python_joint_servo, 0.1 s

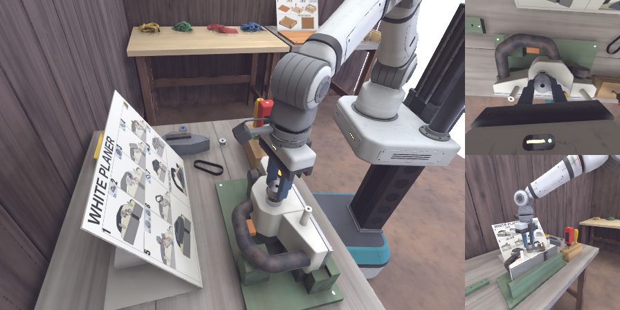R joints -47 45 70 0 65 -155, 511 484 168, 0 0 -100, 37 -93 0, 33. Torso joints 519. Base. Camera 620 842 537, -3 -78 -63, -100 0 4
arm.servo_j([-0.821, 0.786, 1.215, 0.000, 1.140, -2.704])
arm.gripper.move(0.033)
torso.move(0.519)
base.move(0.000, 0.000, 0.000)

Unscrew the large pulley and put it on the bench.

arm.servo_j([-0.822, 0.786, 1.217, 0.001, 1.138, -2.935])
arm.gripper.move(0.048)
